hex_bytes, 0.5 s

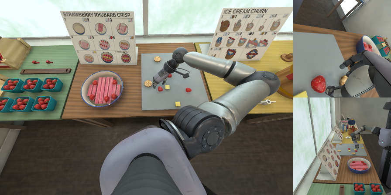R 73 515 298, -1 100 0, -88 0 -47, 30, tips 13 10 104, 13 69 106, 5 36 62, -8 34 55. Base. Head -26 67. Camera 581, 0 92 39, 100 0 0

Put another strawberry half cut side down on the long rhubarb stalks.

8267D38487FF7F87F1A10800800800800800800800800800800800800800800800800800
